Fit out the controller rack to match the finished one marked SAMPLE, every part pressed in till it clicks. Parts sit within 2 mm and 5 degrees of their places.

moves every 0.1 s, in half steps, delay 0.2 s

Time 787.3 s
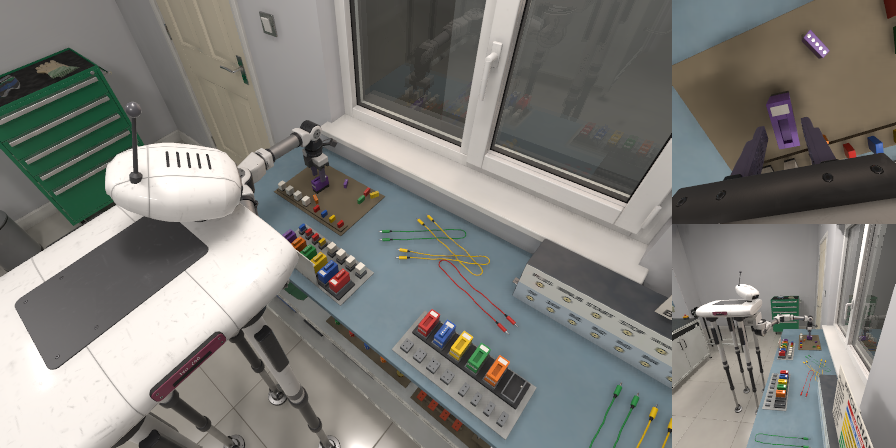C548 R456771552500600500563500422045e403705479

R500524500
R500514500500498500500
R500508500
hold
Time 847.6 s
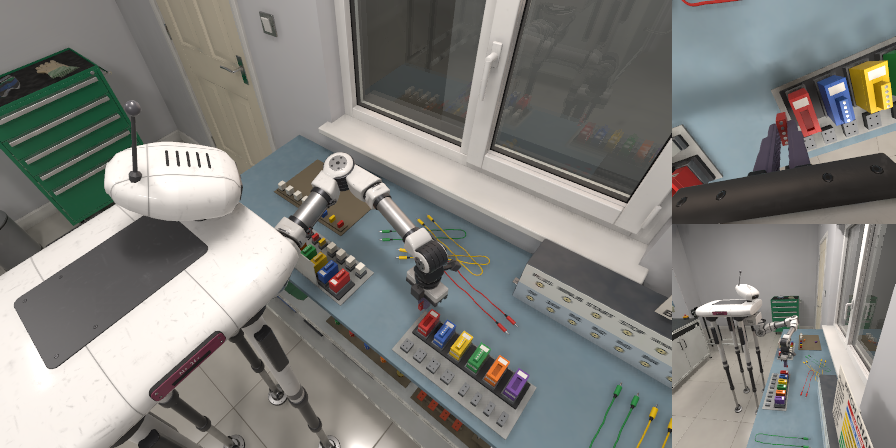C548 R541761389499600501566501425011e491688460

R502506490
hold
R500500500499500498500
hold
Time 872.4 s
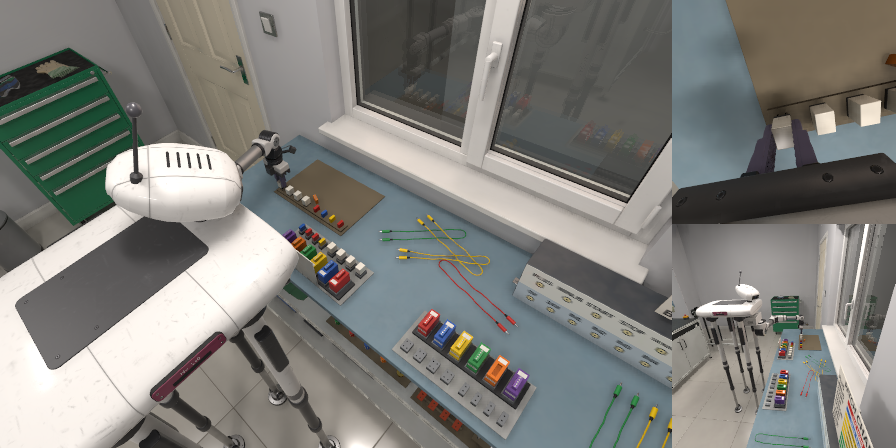C548 R415773553500600500572500431021e383709469

R539412466
R559416449
R578438431
R592458420
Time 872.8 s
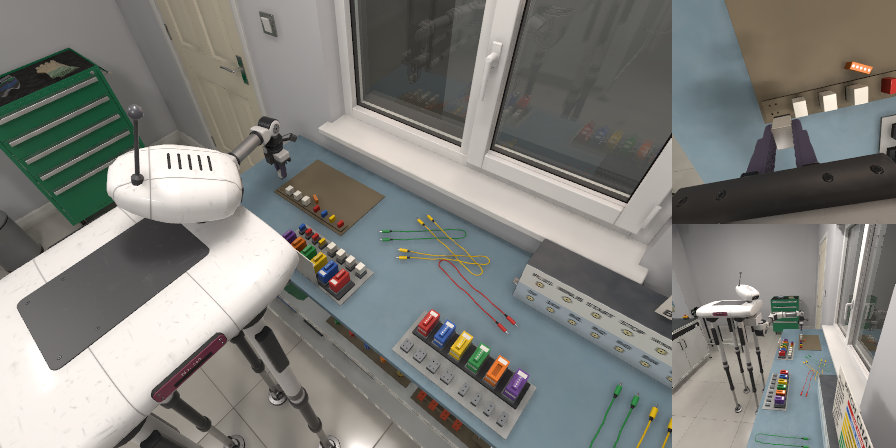C548 R422756547499600501572501431021e381700466

R599478409
R600492405
R598498402
R597500397e509498508
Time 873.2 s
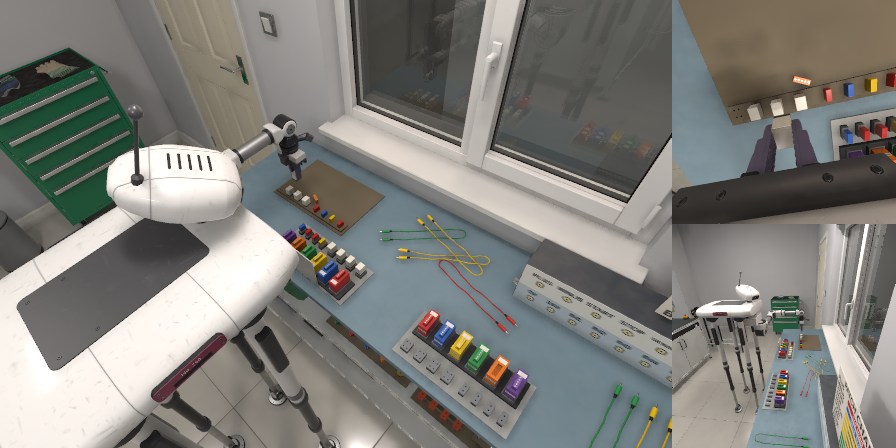C548 R442750529499600501572501431021e379695464

R593502396
R592504394
R590504393
R588502389
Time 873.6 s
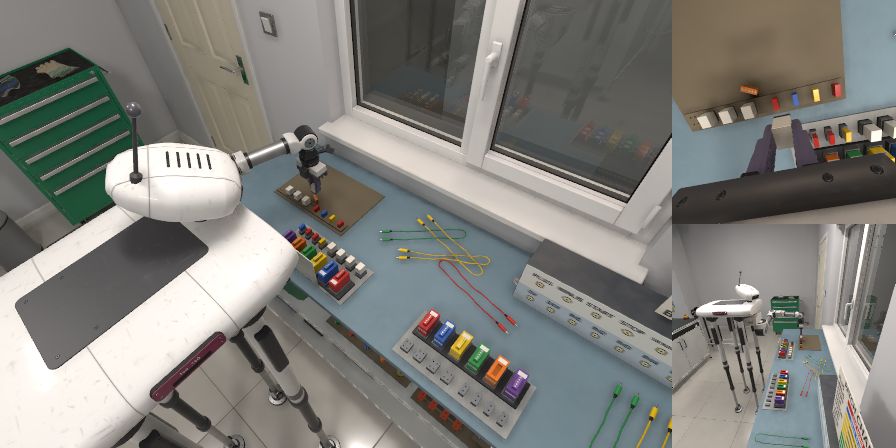C548 R461750509499600501572501431021e382693466

R584500388
R580500386
R577502385
R574502382
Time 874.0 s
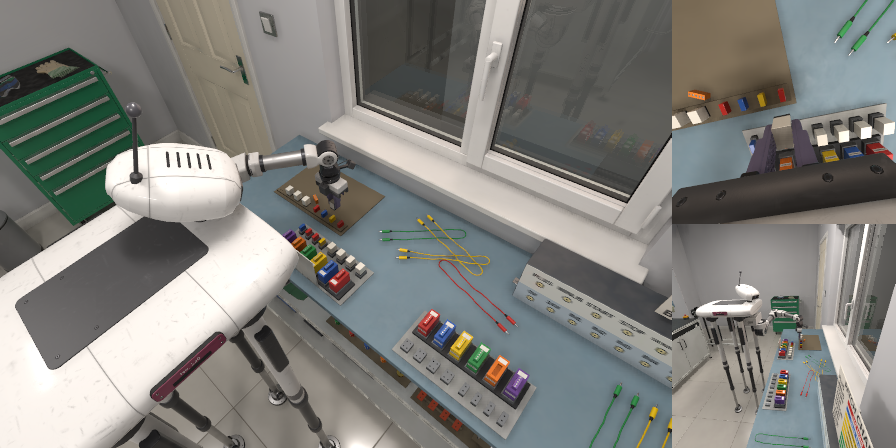C548 R478750486499600501572501431021e390690470

R573500381497500500500
R569500379
R563500378
R561500378e599482520
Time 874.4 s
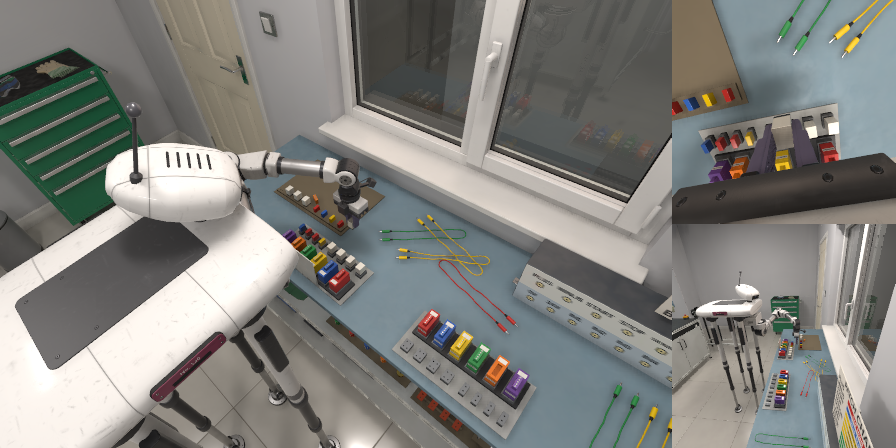C548 R494750462499600501572501431021e405685476

R558500375e611484515
R555500372e620482508
R551500373e629506506
R548500373e635518501
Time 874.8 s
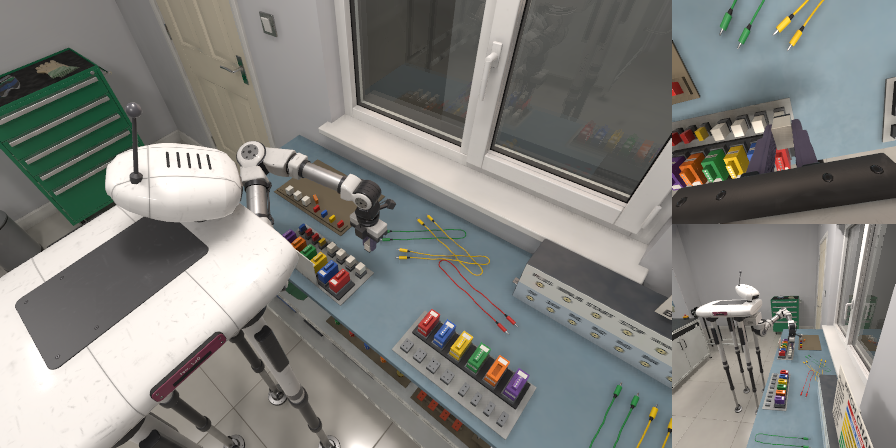C548 R506750436499600501572501431021e428681479

R547500371e639506484
R543502369
R539506367
R536516370e642522449
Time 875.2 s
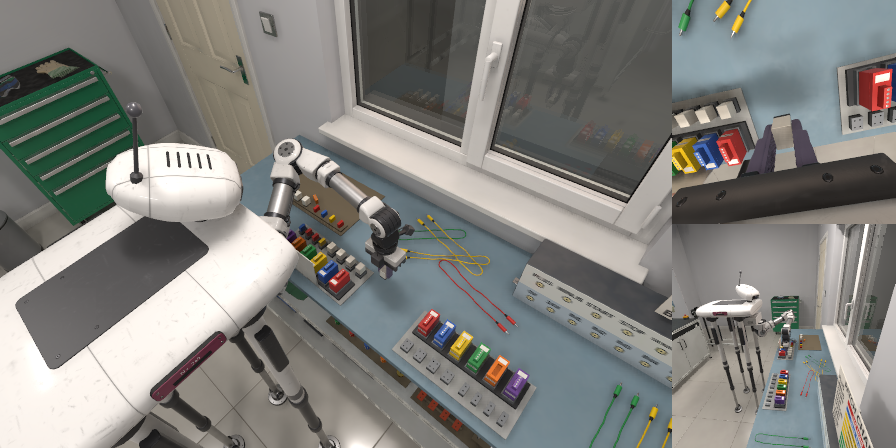C548 R516750409499600501572502431021e457681476

R532538375497498500500e636546445
R527562385e621544440
R521576408e597534439
R515580430
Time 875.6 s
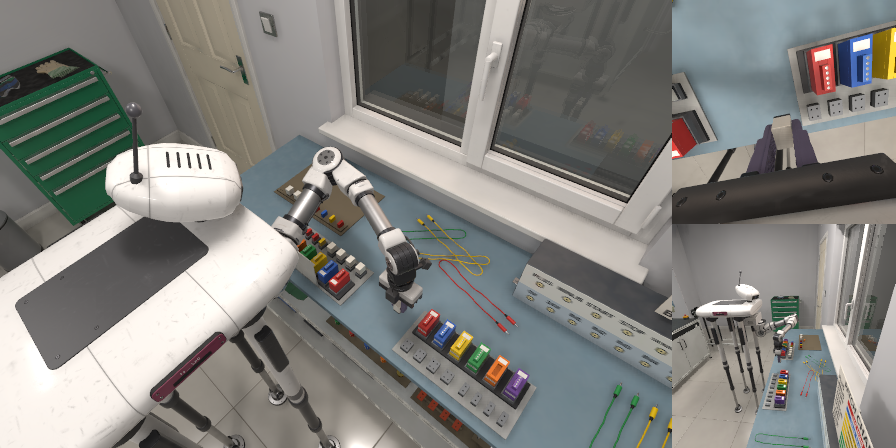C548 R523758384498600501573502431021e485687464

R508568460
R505548481
R502526493
R502512499
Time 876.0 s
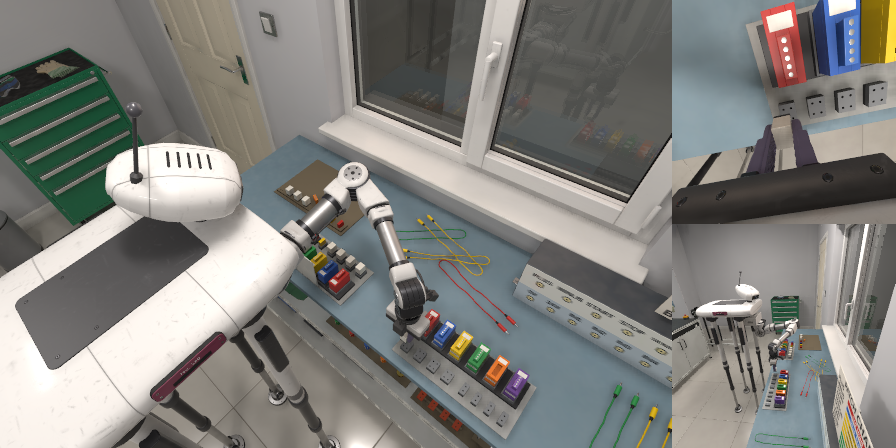C548 R525771373499600501573501431021e496693456

hold
R500500500
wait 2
R502504499
R502508499
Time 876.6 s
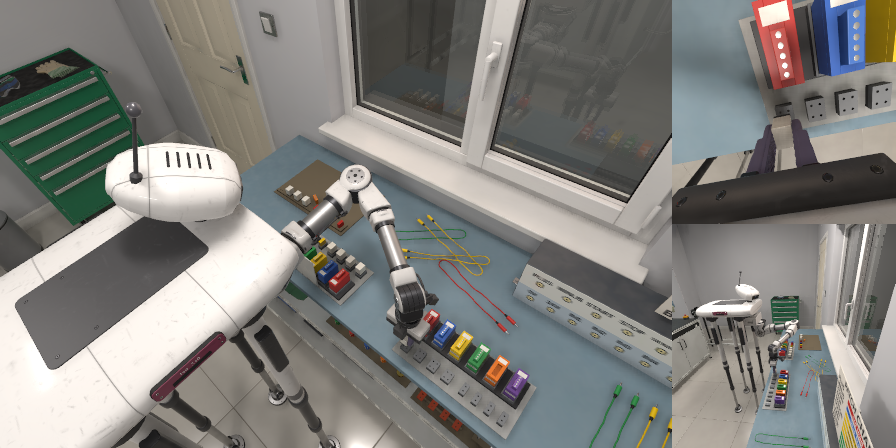C548 R525773373499600500573501431021e497694456

R502512499
R502514499
R502516499
R502516499
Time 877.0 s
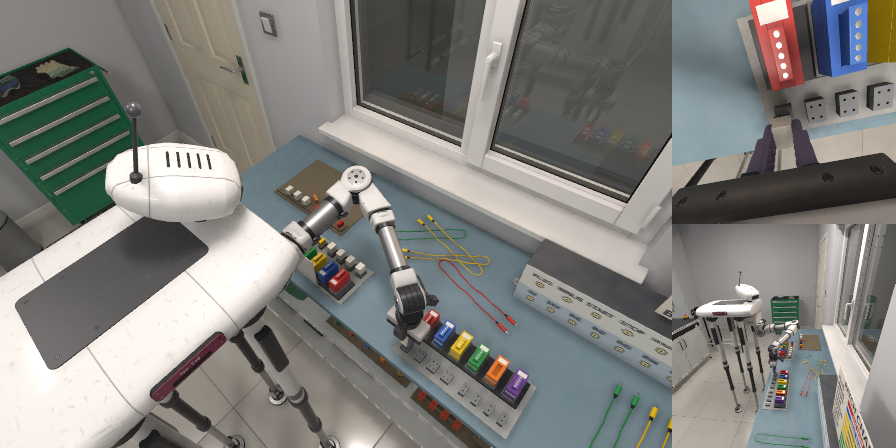C548 R526775373499600501573501431021e498695455

R497518500
R497522500
R497522500
R497520500
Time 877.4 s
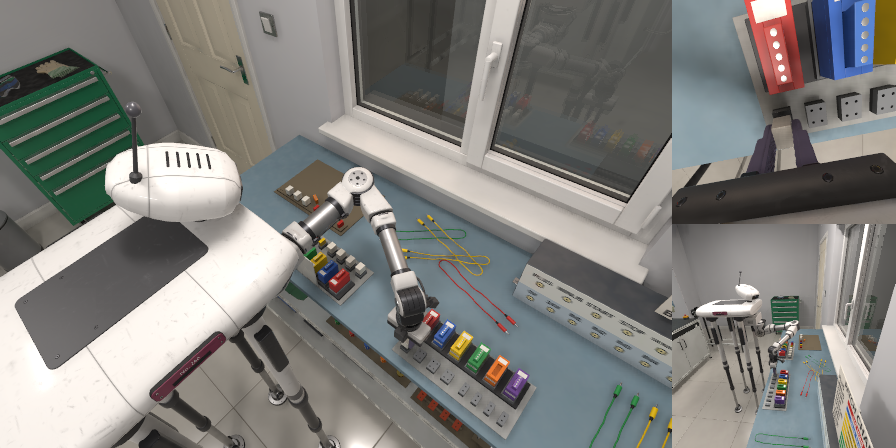C548 R526777373500600501573501432021e498696455

R497518500
R497516500
R497508500
R497502500
R497498500
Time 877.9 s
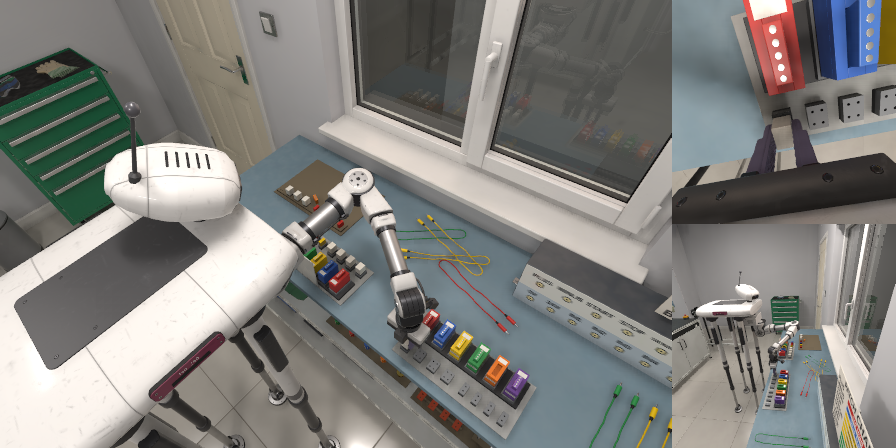C548 R526778373500600501573501432021e498696455

hold
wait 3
R497498500498500501515
hold
hold
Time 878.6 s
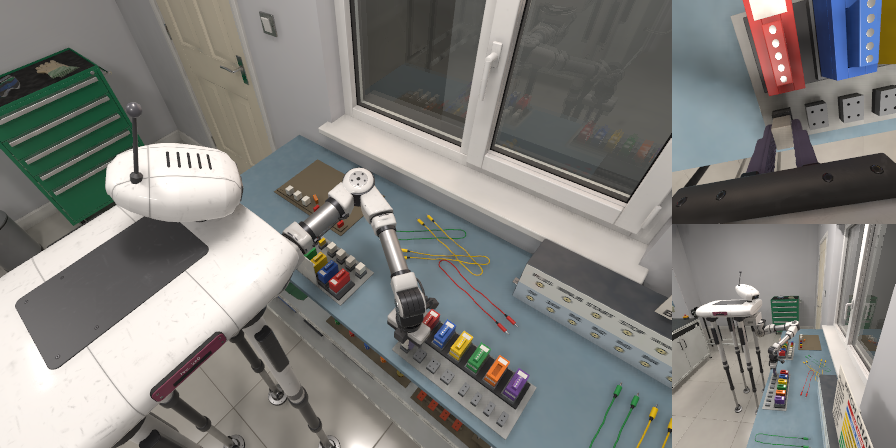C548 R526778373500600501573501432021e498696455

hold
hold
hold
hold
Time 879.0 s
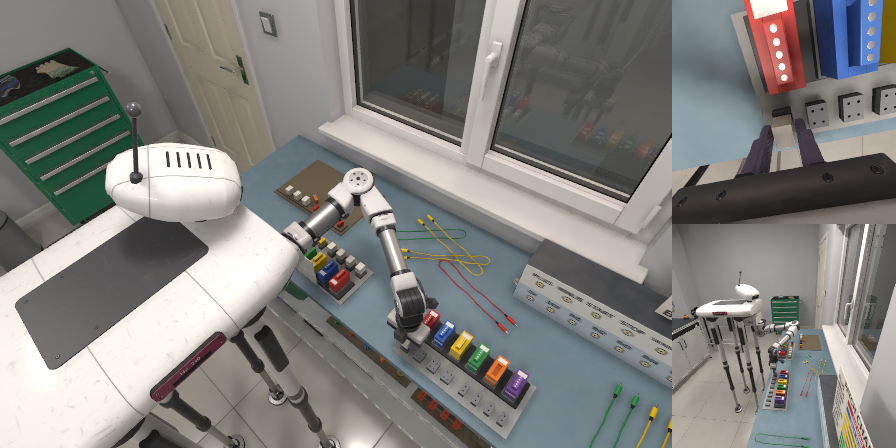C548 R526778372500600500573501432036e498696455

hold
R500494500
R500484500
R500464500
R500446503
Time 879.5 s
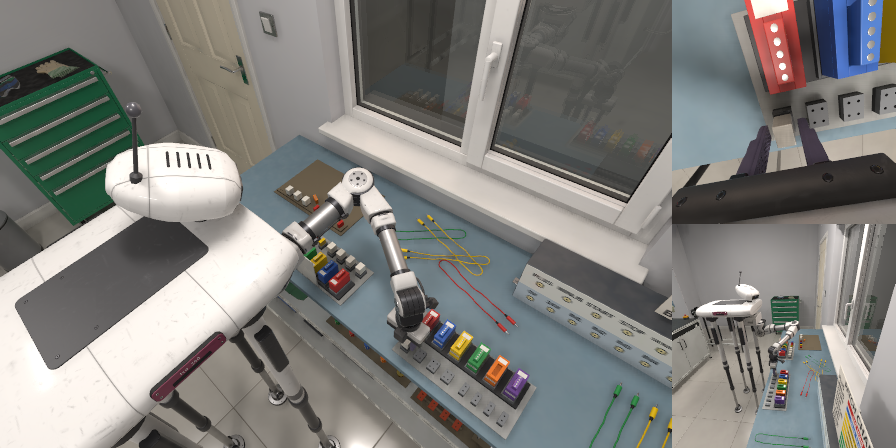C548 R526777372499600500573501432036e498695455

R497430513
R496426527
R491438552
R482456576
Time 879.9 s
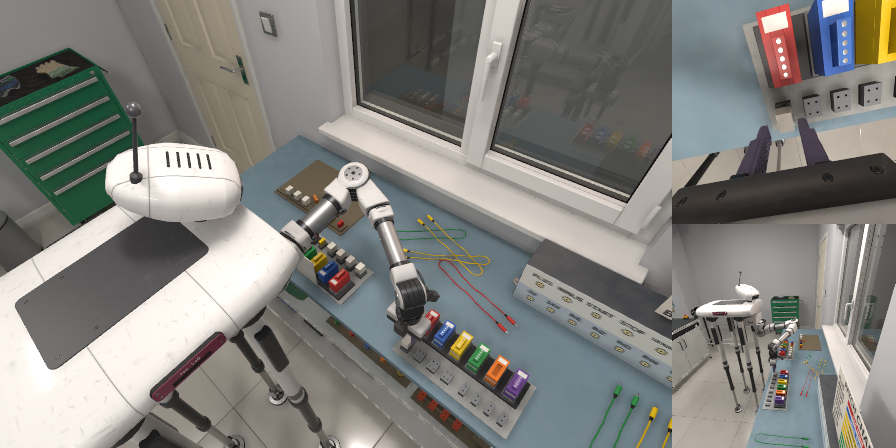C548 R525765374499600500573501432036e493688458

R475476603e404498569
R470490618e386510572
R465498627e371514569
R463500631502500499500e361510557
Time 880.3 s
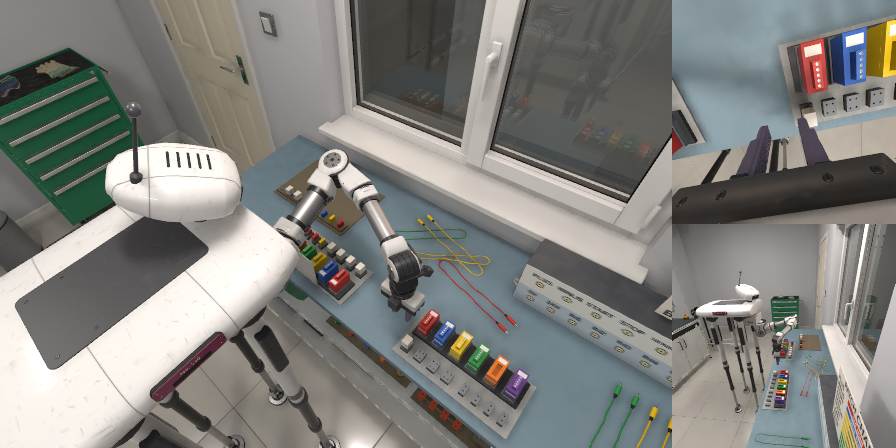C548 R521757391499600500573500432036e474687471

R458500632e356514545
R456500632
R453500629
R450500629
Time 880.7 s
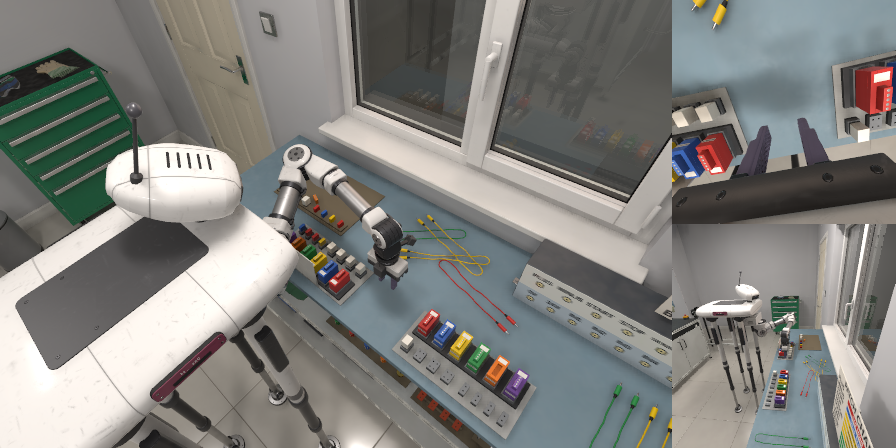C548 R513756418500600500573500431036e444690481

R446500627
R443500626
R441500623
R438500623e397520475
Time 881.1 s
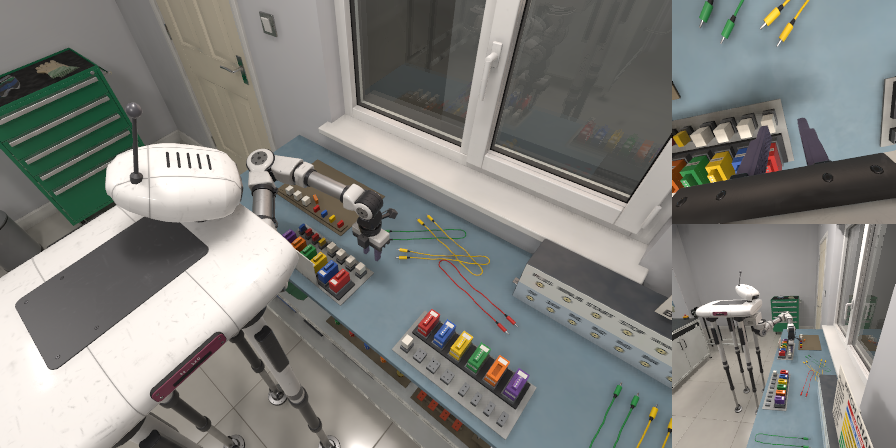C548 R502756445500600499573500431036e416693481

R434500621e408520472
R431500621503502500500e418514469
R427500619e427508467
R424500616e435510468
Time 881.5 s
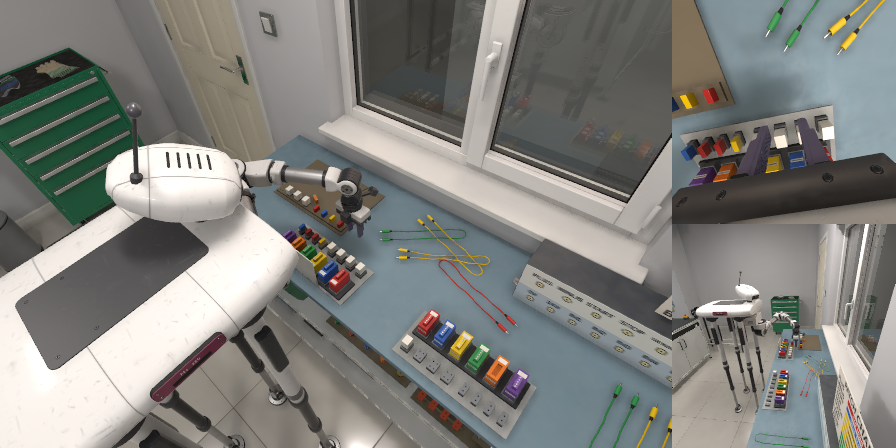C548 R488756470500600499573499431036e396697475

R423500615e449512472
R420500614
R415500611
R412498608
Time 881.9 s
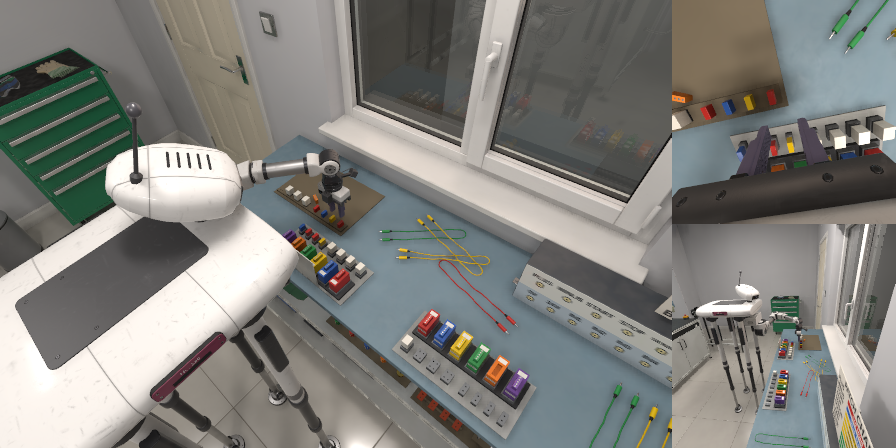C548 R472757494500600499572500431036e384700469

R411498606
R410498605
R409500603
R406502600
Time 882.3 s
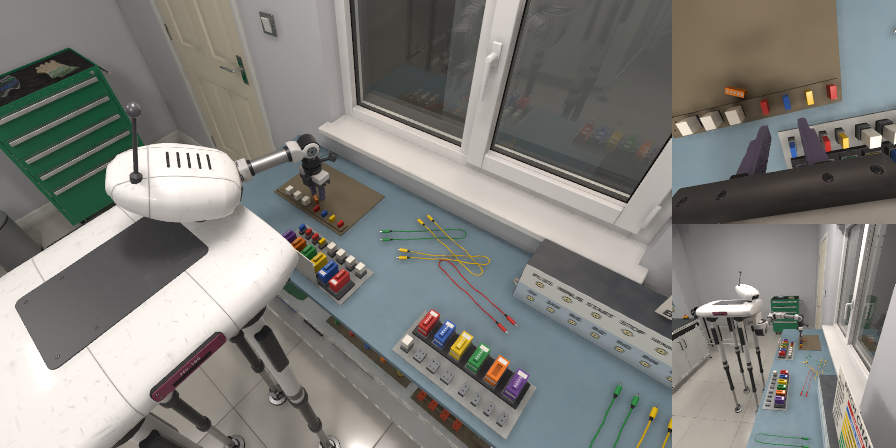C548 R453756516500600499572499431036e378701465

R407510594
R413522584
R431542567
R450556549
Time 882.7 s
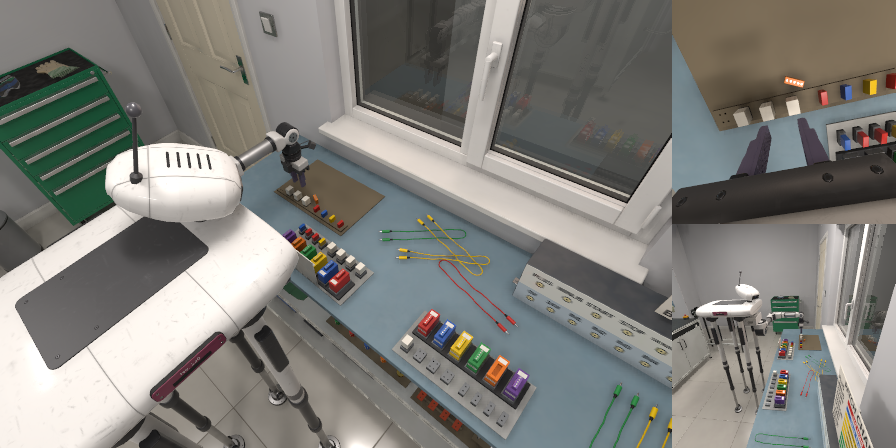C548 R434758535501600499572499431036e378703465

R470556530
R486544517
R495526507
R500512503
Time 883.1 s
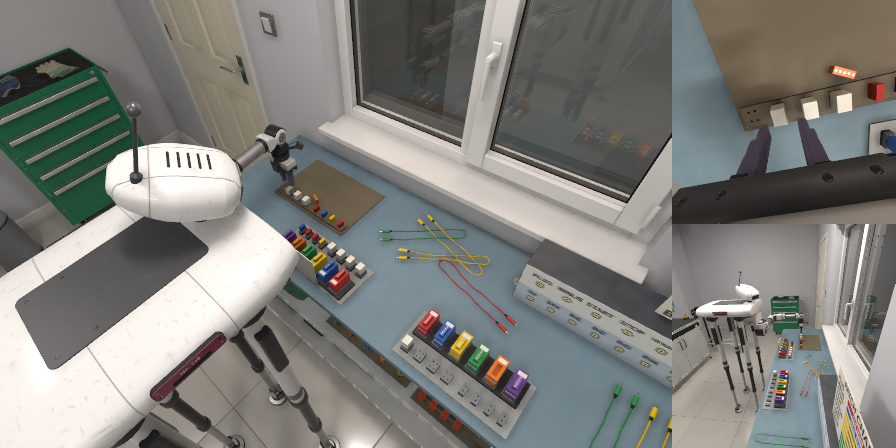C548 R424768544500600499572499431036e379708466

R502506499501500502500
hold
hold
hold
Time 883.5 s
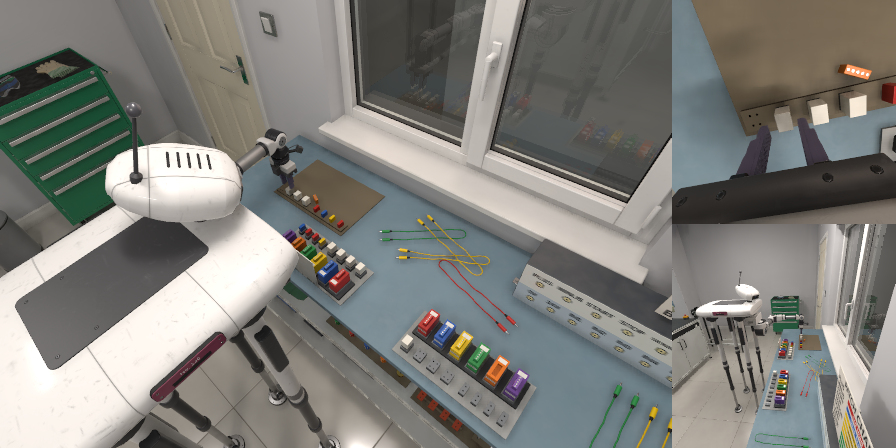C548 R424771544500600500572500431036e379709466

R498502501
R498508501500498500500
R500514500
R500520500
R500528500
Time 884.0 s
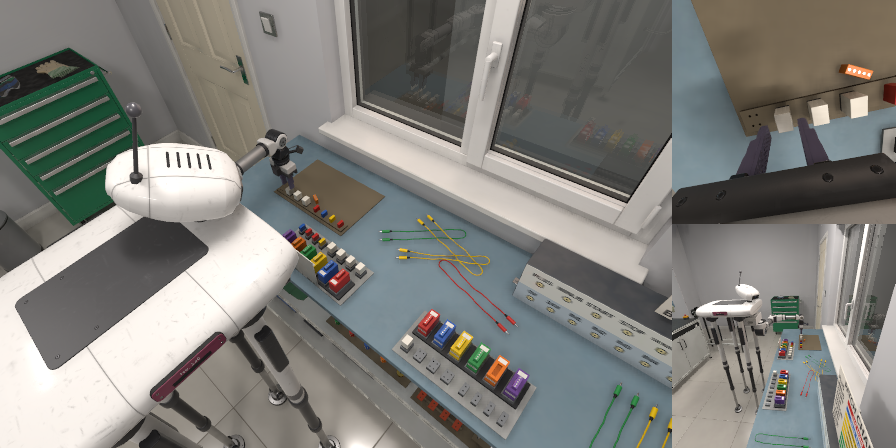C548 R423772545500600500573500431036e379709466

R500532500
R500528500
R500522500
R500514500
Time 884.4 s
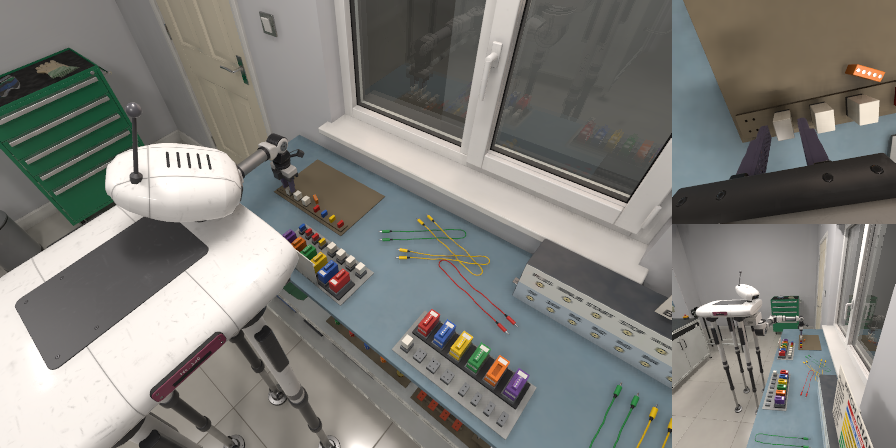C548 R423778544500600500573500431036e379712466

R501508502
hold
R500500500
hold
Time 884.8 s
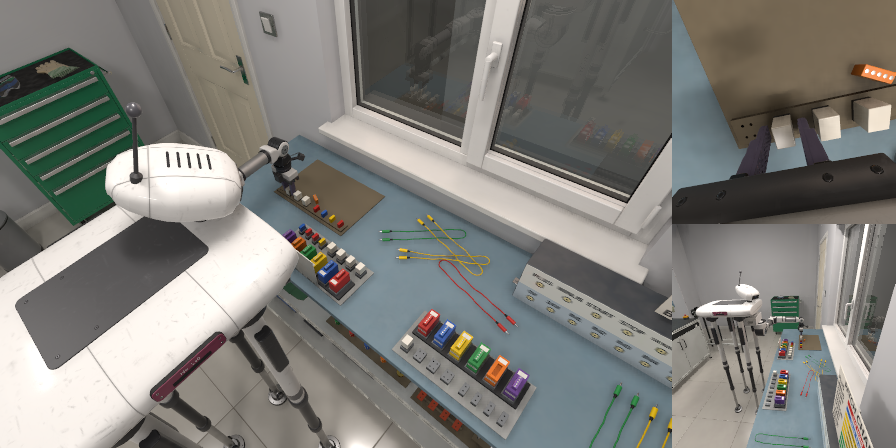C548 R424780545500600500573500431036e379713466

hold
R500500500500500500464
hold
hold
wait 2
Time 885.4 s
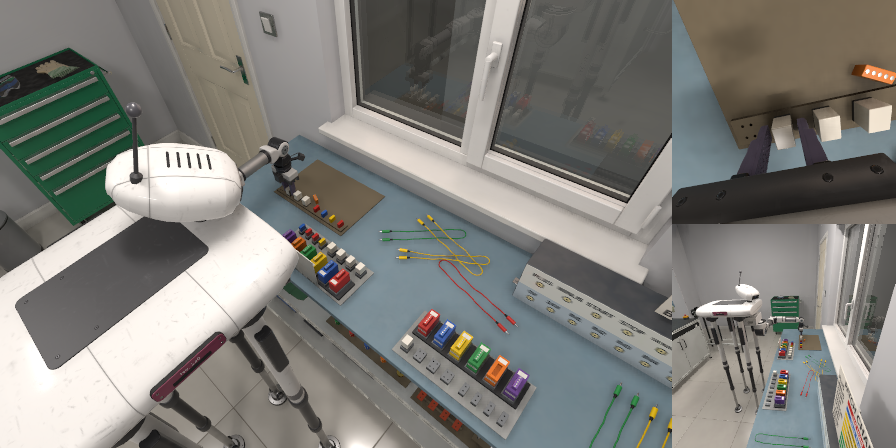C548 R423780545500600500573500431022e379713466

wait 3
R500494500
R500484500
R500462500e494492499
R503442497e496480498
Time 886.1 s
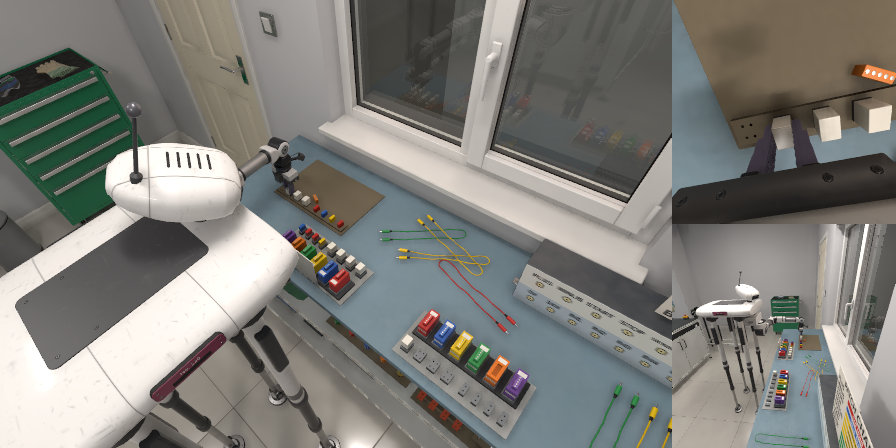C548 R423780545500600500573500431021e379713466

R510424490
R520412481
R539412463
R557420443
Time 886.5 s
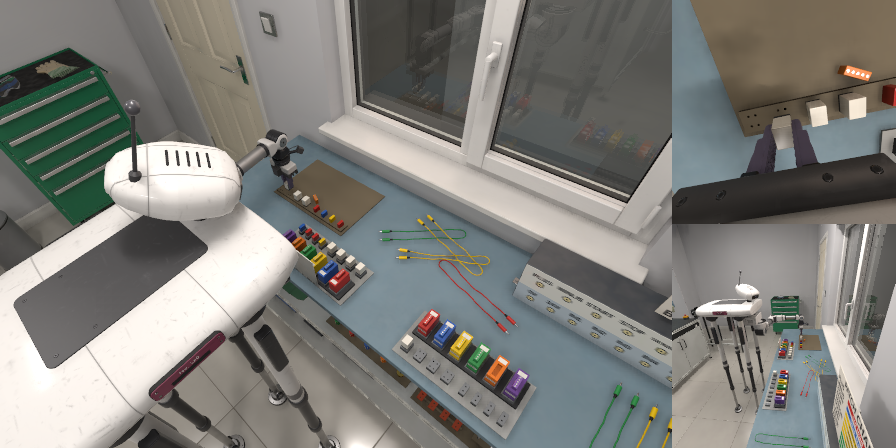C548 R425767543500600500573500432021e378706466

R576442422
R586462409
R592482401
R594494397
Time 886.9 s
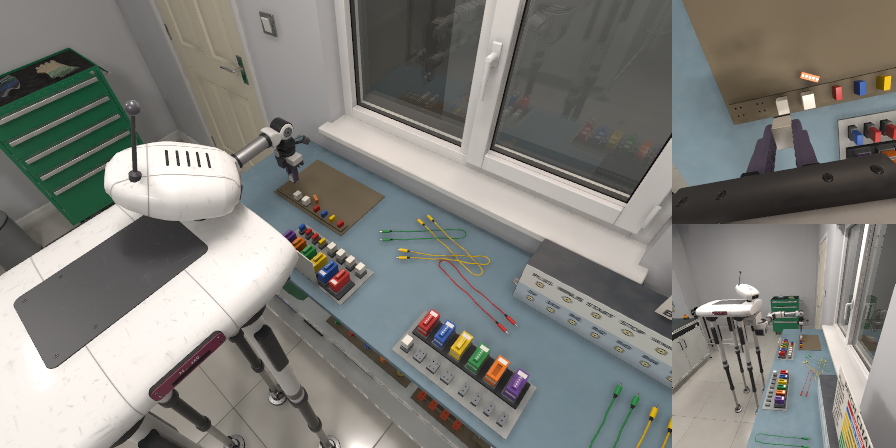C548 R438752531499600500573501431021e377699464

R595500392
R593502390
R591502390
R588502389
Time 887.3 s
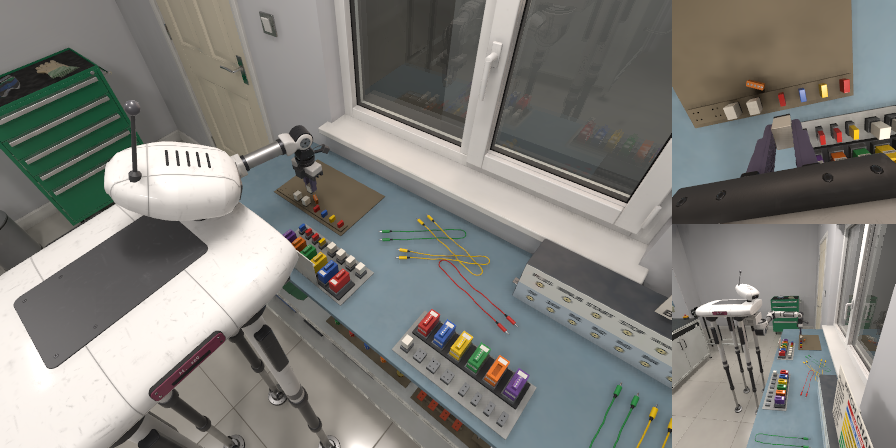C548 R457750510499600501573501431021e380696465

R585502386
R584502385
R580500383
R579500381e571490533
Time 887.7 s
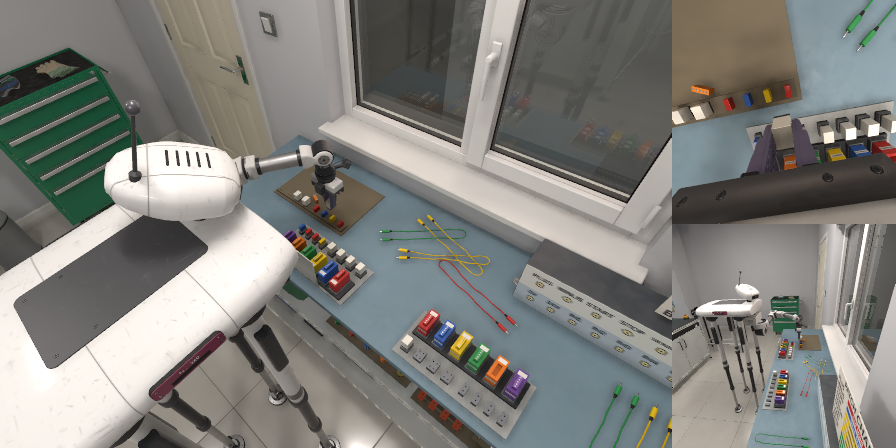C548 R475751487499600501573501432021e388693470

R577502380
R575502380
R571498378
R568500377
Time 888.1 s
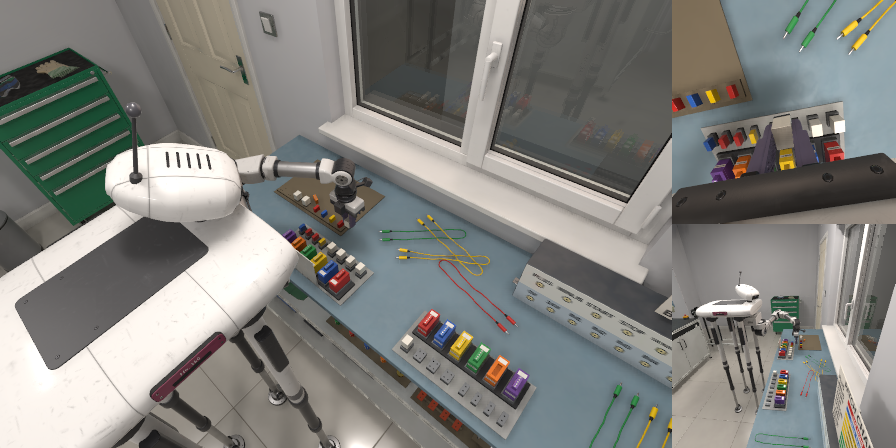C548 R491751463499600501573501432021e405690477

R566500376
R564502376497500500500
R562500374e635486498
R560500374
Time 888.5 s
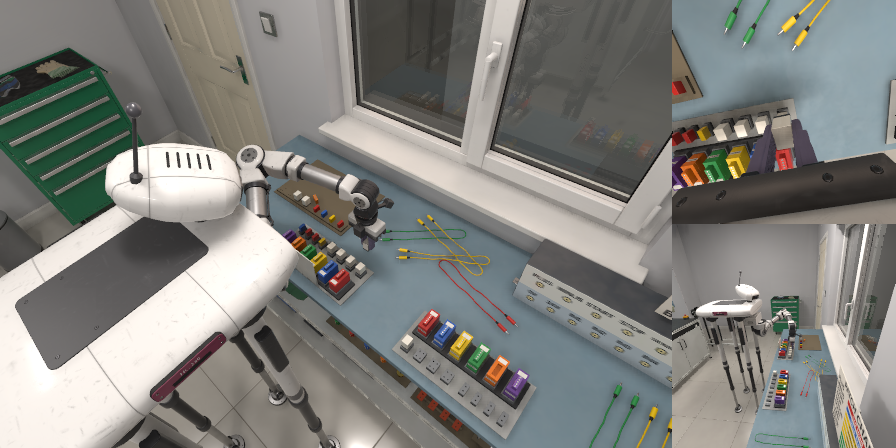C548 R505751438499600501573502432021e430684480

R557500371
R554500370
R551500370e642514456
R549500370e640530447
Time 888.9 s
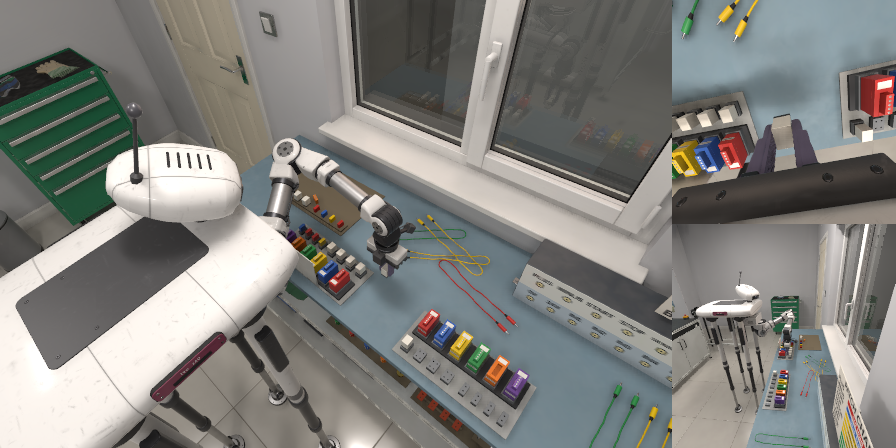C548 R518751411499600501573501432021e460680474

R546506370e632518431
R543514372e617506422
R537536384499500498500e602512419
R531560405e584526429
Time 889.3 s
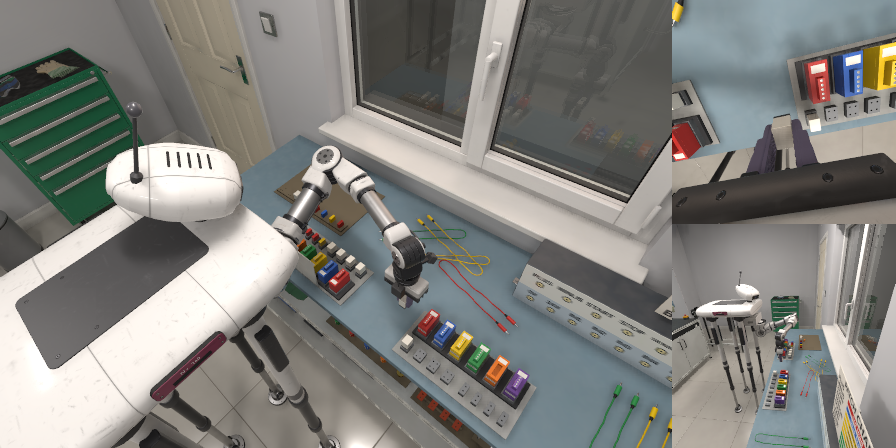C548 R528752385499600501573502432021e488684461

R521576434
R514582457
R508570478
R502550490
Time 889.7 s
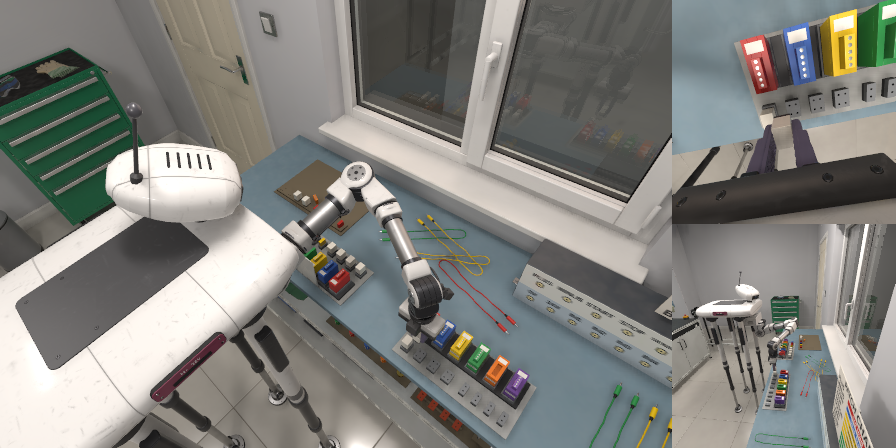C548 R534764367499600501573501432021e502690448

R500526500
R500512500
hold
hold
